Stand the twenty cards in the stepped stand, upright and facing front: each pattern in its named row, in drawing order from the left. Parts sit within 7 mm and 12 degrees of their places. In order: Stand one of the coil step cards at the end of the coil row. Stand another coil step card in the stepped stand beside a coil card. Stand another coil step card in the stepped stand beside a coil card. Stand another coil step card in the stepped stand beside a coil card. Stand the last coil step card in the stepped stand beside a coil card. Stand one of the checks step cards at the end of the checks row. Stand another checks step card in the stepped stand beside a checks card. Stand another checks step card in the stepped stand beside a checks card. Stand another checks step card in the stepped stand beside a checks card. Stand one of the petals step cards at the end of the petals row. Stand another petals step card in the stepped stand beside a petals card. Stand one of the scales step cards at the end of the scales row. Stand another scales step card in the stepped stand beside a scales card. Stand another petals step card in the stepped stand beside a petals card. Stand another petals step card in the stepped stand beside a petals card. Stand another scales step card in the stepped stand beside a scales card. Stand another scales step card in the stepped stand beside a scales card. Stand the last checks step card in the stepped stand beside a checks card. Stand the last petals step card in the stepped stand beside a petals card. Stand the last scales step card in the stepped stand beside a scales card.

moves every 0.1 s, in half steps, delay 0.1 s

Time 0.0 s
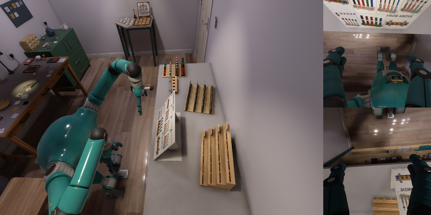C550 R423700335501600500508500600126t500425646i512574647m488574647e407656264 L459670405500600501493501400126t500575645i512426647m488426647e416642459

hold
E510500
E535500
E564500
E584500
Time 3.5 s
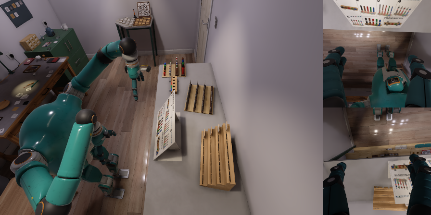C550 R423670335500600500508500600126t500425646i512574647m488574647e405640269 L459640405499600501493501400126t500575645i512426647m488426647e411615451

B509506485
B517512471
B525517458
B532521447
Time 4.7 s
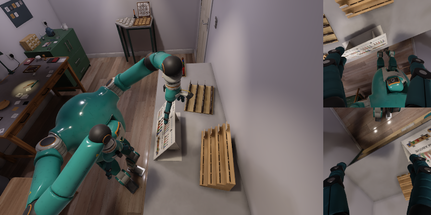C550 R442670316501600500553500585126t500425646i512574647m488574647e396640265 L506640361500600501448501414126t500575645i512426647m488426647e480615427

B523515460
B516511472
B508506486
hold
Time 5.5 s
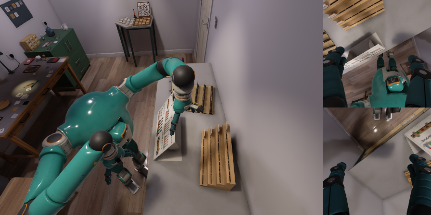C550 R444669310501600500562500579126t500425646i512574647m488574647e393640264 L513640348500600501439501421126t500575645i512426647m488426647e498615413

hold
hold
L498500500
R500500500 E510500
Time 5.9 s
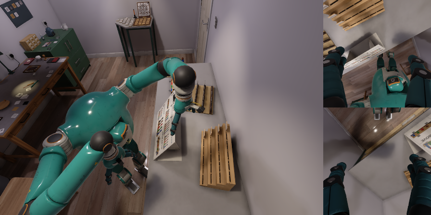C550 R444669310501600500562500579126t500425646i512574647m488574647e393640264 L513640348500600501439501421126t500575645i512426647m488426647e499615413

E533500
E559500
E572500
E562500
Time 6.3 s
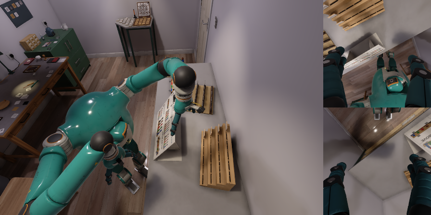C550 R444669310501600500562500579126t500425646i512574647m488574647e393640264 L513640348500600501439501421126t500575645i512426647m488426647e499615413

hold
hold
hold
hold
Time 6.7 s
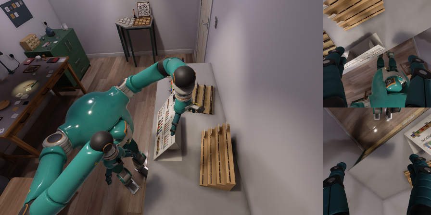C550 R444669310501600500562500579126t500425646i512574647m488574647e393640264 L513640348500600501439501421126t500575645i512426647m488426647e499615413

hold
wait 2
L503504509499496504500t500492500i500508500m500508500
L505508521499492510500t500490501i500504501m500504501e507502521
L511514536500486516500t500487504i500510503m500510503e511508538
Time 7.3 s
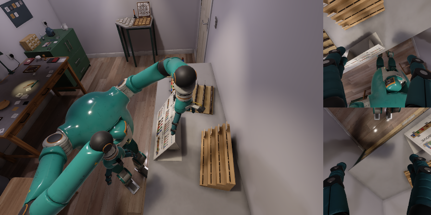C550 R444669310501600500562500579126t500425646i512574647m488574647e393640264 L513641349498600501441499420123t500571646i512430647m488430647e499615414

L513520548499482522500t500498499i500504499m500504499
L514526557498478526500i500502499m500502499
L515524559498476528500i500500498m500500498
L515524559500474526500t500499499i500501499m500501499
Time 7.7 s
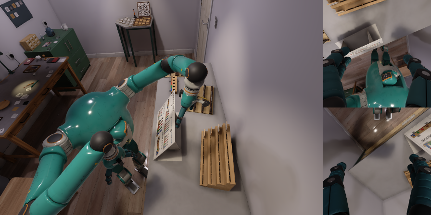C550 R444669310501600500562500579126t500425646i512574647m488574647e393640264 L516645360482598498454490412113t500566646i512435647m488435647e503618424

L513526559500474526500t500491502i500508501m500508501
L513526561500474526500t500477503i500519503m500519503
L515526561500474526500t500495501i500504501m500504501
L515526559500474524500t500507498i500495499m500495499
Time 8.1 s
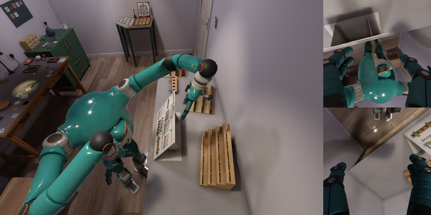C550 R444669310501600500562500579126t500425646i512574647m488574647e393640264 L519651373463593492475482405089t500553648i512446649m488446649e506625437

L513526559501472522500
L512526558501472522500
L513524559502472525500
L513524559503472523500
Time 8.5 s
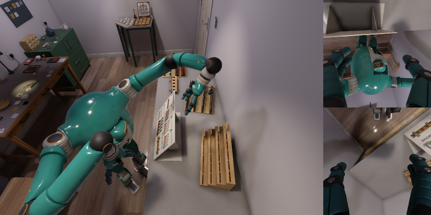C550 R444669310501600500562500579126t500425646i512574647m488574647e393640264 L521656386450585483500480402108t500564645i512438647m488438647e506631450

L513526559503472523500
L513526559503470523500
L513526559503470521500
L512526558503470519500
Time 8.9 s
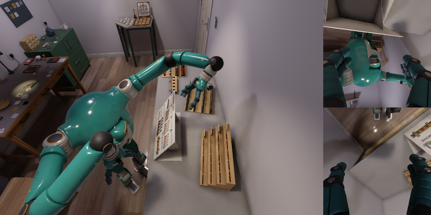C550 R444669310501600500562500579126t500425646i512574647m488574647e393640264 L524661398441576472525485404109t500564645i512438647m488438647e504635461

L512526558505470521500
L512524558505470521500
L512524558505470519500
L512526558506470517500
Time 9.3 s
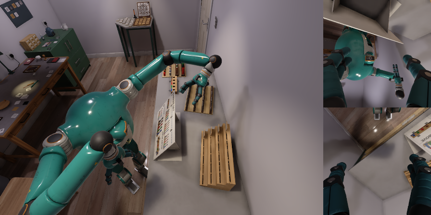C550 R444669310501600500562500579126t500425646i512574647m488574647e393640264 L526667411438568461548493412109t500564645i512438647m488438647e500639471

L512526556506470517500
L512524556506470517500
L512524558506468517500
L510524558506468517500
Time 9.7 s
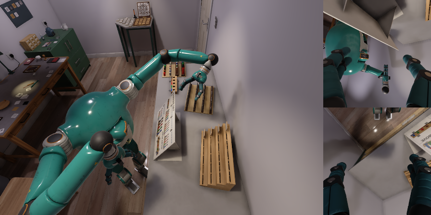C550 R444669310501600500562500579126t500425646i512574647m488574647e393640264 L529672423440562449567504426109t500564645i512438647m488438647e495641479

L510526558506468517500
L512526556508468515500
L512524558508468515500
L510524558508468515500
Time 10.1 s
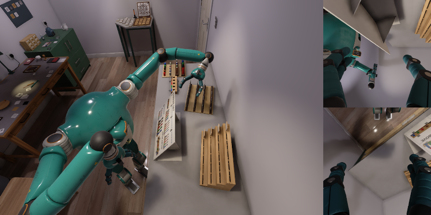C550 R444669310501600500562500579126t500425646i512574647m488574647e393640264 L532678436447558438582517445109t500564645i512438647m488438647e490642486

L510524558508468515500
L510524558508468513500
L510524556508468513500
L510524556510468514500
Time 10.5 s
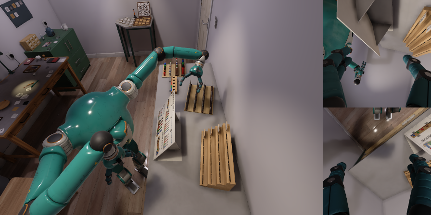C550 R444669310501600500562500579126t500425646i512574647m488574647e393640264 L534683449457556429590529468109t500564645i512438647m488438647e485641490

L510524558510468512500
L510524558510466512500
L510524558508466511500
L510524558508468511500e484508512
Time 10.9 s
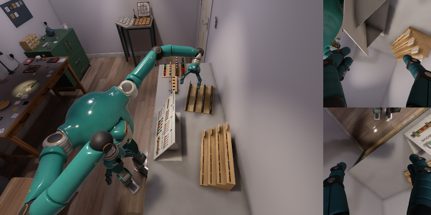C550 R444669310501600500562500579126t500425646i512574647m488574647e393640264 L536688461470558424592539494109t500564645i512438647m488438647e481641492

L512524558511468510500e486506510
L512524556511466510500
L510526558513466510500
L510524558513466508500
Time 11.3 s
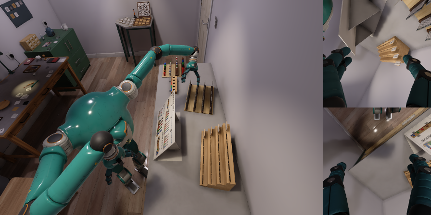C550 R444669310501600500562500579126t500425646i512574647m488574647e393640264 L539694474485562423587546520109t500564645i512438647m488438647e479642494

L510524558513466508500
L509524560511466506500
L510526558511466506500
L511526560513466506500
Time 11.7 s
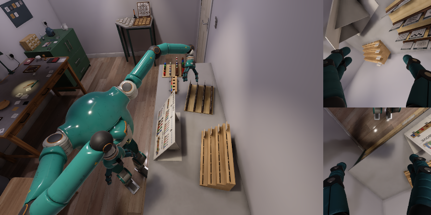C550 R444669310501600500562500579126t500425646i512574647m488574647e393640264 L542699487501569427576547545109t500564645i512438647m488438647e477641496

L511524560513466506500
L512524558514466504500
L511526560514466502500
L511526562514466502500
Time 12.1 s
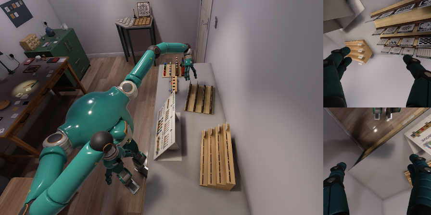C550 R444669310501600500562500579126t500425646i512574647m488574647e393640264 L545705500516576437559544568109t500564645i512438647m488438647e475641496

L511526562516466502500
L510526558516468500500
L510524554514472500500
L508518542510478499500
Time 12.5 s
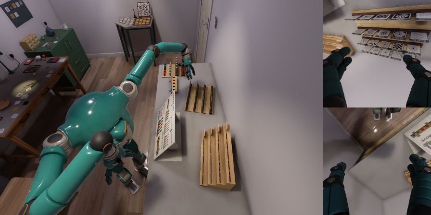C550 R444669310501600500562500579126t500425646i512574647m488574647e393640264 L547711514529582451540536584109t500564645i512438647m488438647e474641497

L506512527508486499500e493502505
L502506514504492499500
hold
hold
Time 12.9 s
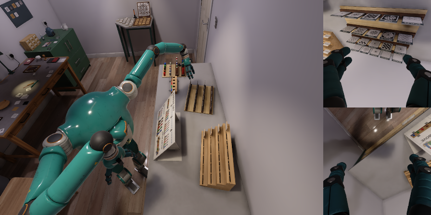C550 R444669310501600500562500579126t500425646i512574647m488574647e393640265 L548713519534584458532532589109t500564645i512438647m488438647e474641498

hold
L498502498502506500500t500494500i500503500m500503500
L496506497506512499500t500486500i500511500m500511500
L494510497510520498500i500511500m500511500
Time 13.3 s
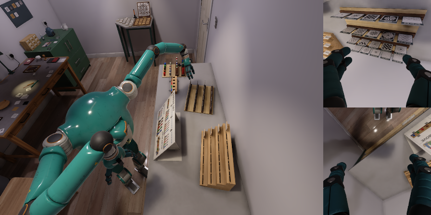C550 R444669310501600500562500579126t500425646i512574647m488574647e393640264 L548713519533585458535530589105t500561645i512439647m488439647e474641497

L492512497512526498500i500511500m500511500
L493514495514532498500t500496500i500511500m500511500
L495516495515534496500t500497500i500511500m500511500
L494516497515534496500t500495500i500511500m500511500
